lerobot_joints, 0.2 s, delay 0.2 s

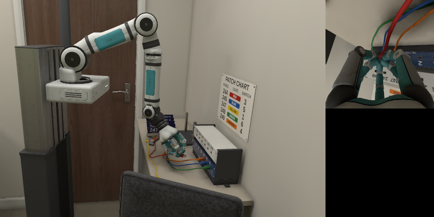R joints -7 56 123 28 -42 -50, 572 -17 107, 62 -24 -74, 72 54 43, 11, tips 0 -19 145, 16 2 143, 5 8 141, -7 9 141, -7 -4 140. Torso joints 868. Base. Camera 500 -1167 651, -2 96 -27, 100 4 5
{"j1.pos": -6.9, "j2.pos": 56.2, "j3.pos": 123.4, "j4.pos": 28.2, "j5.pos": -41.6, "j6.pos": -50.0, "grip.pos": 7, "thumb_x.pos": 0.0, "thumb_y.pos": -18.6, "thumb_z.pos": 144.7, "index_x.pos": 15.9, "index_y.pos": 2.0, "index_z.pos": 143.0, "middle_x.pos": 5.4, "middle_y.pos": 8.5, "middle_z.pos": 140.7, "ring_x.pos": -7.1, "ring_y.pos": 8.8, "ring_z.pos": 140.9, "little_x.pos": -7.3, "little_y.pos": -4.2, "little_z.pos": 140.0, "t1.pos": 868.0, "forward.pos": 0.0, "left.pos": 0.0, "turn_left.pos": 0.0}

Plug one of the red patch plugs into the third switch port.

{"j1.pos": -7.1, "j2.pos": 56.9, "j3.pos": 122.4, "j4.pos": 13.3, "j5.pos": -40.4, "j6.pos": -53.4, "grip.pos": 0, "thumb_x.pos": 0.0, "thumb_y.pos": -11.3, "thumb_z.pos": 141.1, "index_x.pos": 3.8, "index_y.pos": -1.5, "index_z.pos": 137.5, "middle_x.pos": 3.8, "middle_y.pos": 5.0, "middle_z.pos": 138.7, "ring_x.pos": -4.0, "ring_y.pos": 6.0, "ring_z.pos": 138.8, "little_x.pos": -5.8, "little_y.pos": -2.2, "little_z.pos": 139.0, "t1.pos": 868.0, "forward.pos": 0.0, "left.pos": 0.0, "turn_left.pos": 0.0}
